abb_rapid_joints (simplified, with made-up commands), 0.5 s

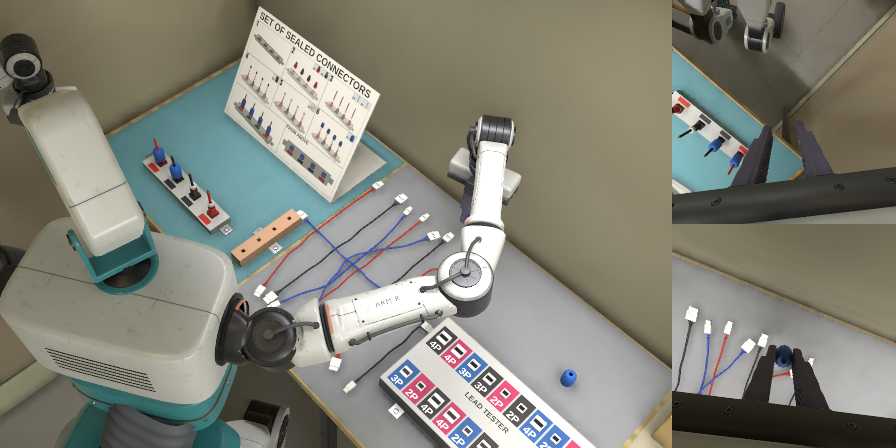R joints 109 64 -103 68 -84 97 -157, 497 -514 96, 0 -1 -100, -34 -94 1, 24. L joints 120 65 -90 112 112 -110 -110, 371 311 194, 0 0 -100, -33 95 0, 34. Torso joints 249. Base. Camera -412 -464 1278, 57 15 -81, 26 -97 0
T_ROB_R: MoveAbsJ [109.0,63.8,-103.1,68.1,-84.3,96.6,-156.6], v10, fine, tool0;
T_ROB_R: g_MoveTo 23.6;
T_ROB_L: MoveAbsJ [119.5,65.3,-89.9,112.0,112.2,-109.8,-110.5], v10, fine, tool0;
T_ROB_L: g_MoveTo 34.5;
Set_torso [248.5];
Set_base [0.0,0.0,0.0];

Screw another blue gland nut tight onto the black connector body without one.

T_ROB_R: MoveAbsJ [112.3,59.9,-100.5,84.1,-79.9,99.9,-150.5], v300, fine, tool0;
T_ROB_R: g_MoveTo 15.7;
T_ROB_L: MoveAbsJ [119.4,65.4,-90.0,112.1,112.1,-109.7,-110.4], v10, fine, tool0;
Set_torso [249.4];
